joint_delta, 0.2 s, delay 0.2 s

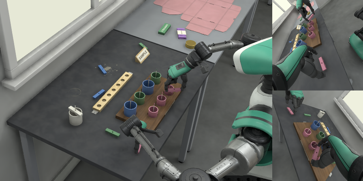R joints 85 57 -65 128 68 -71 33, 478 -90 96, 1 1 -100, 80 59 1, 37, tips 15 11 124, 15 80 125, 7 45 65, -10 42 58, -22 41 53. L joints 101 74 -92 107 118 -61 -53, 487 231 42, -1 -1 -100, -22 98 -1, 51, tips 15 -1 125, 15 -92 126, 7 -43 74, -10 -41 66, -22 -39 60. Torso joints 156. Base. Camera 88 1191 1191, 31 -70 -65, -89 -46 7

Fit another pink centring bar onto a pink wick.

R558362456459353304839484t500507499i500493500m500500500r500500500l500500500 L498499499499500501498501t500500500i500500500m500500500r500500500l500500500 T501 B500500500
